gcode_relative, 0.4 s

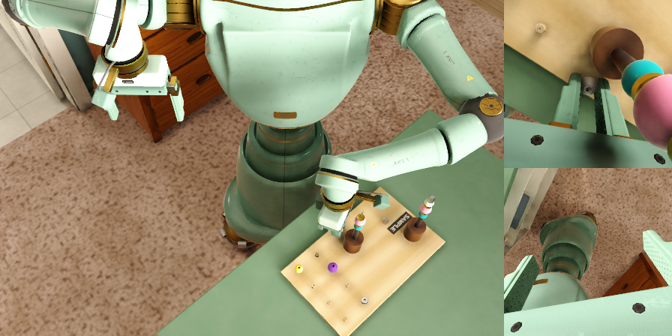R 407 -244 350, 0 0 -100, 0 -100 0, 110. L 470 125 36, 5 10 -99, 92 -39 0, 16. Camera 945 10 1020, -53 -7 -84, -6 100 -5

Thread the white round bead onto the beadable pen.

T2 G91 G1 X1.3 Y-1.7 Z74.0 A0.4 B0.3 C0.0 S0.1
